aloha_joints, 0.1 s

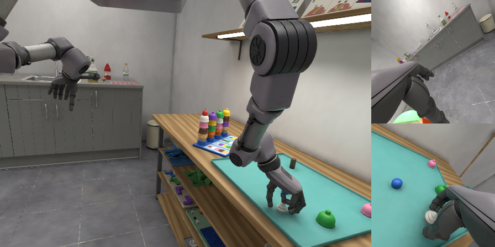R joints -50 13 85 -29 -56 139, -33 -463 805, 0 0 -100, -34 -94 0, 43, tips 15 16 125, 23 74 126, 5 74 125, -11 40 66, -27 38 60. L joints -30 23 132 157 76 -125, 312 333 1008, 9 22 -97, -76 -61 -21, 96, tips 15 12 123, 26 -105 124, 5 -106 125, -16 -106 122, -40 -102 103. Torso joints 662. Base. Camera -623 -117 1211, 96 -5 -27, -3 -100 8
[-0.517, 0.400, 2.310, 2.739, 1.321, -2.190, 1.00, 0.015, 0.012, 0.123, 0.026, -0.105, 0.124, 0.005, -0.106, 0.125, -0.016, -0.106, 0.122, -0.040, -0.102, 0.103, -0.876, 0.226, 1.480, -0.503, -0.982, 2.434, 0.45, 0.015, 0.016, 0.125, 0.023, 0.074, 0.126, 0.005, 0.074, 0.125, -0.011, 0.040, 0.066, -0.027, 0.038, 0.060, 0.662, 0.000, 0.000, 0.000]

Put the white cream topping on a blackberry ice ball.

[-0.516, 0.400, 2.310, 2.739, 1.321, -2.189, 1.00, 0.015, 0.012, 0.123, 0.026, -0.105, 0.124, 0.005, -0.106, 0.125, -0.016, -0.106, 0.122, -0.040, -0.102, 0.103, -0.870, 0.227, 1.468, -0.503, -0.976, 2.436, 0.28, 0.015, 0.025, 0.125, 0.022, 0.066, 0.126, 0.005, 0.067, 0.125, -0.011, 0.040, 0.066, -0.027, 0.038, 0.060, 0.662, 0.000, 0.000, 0.000]
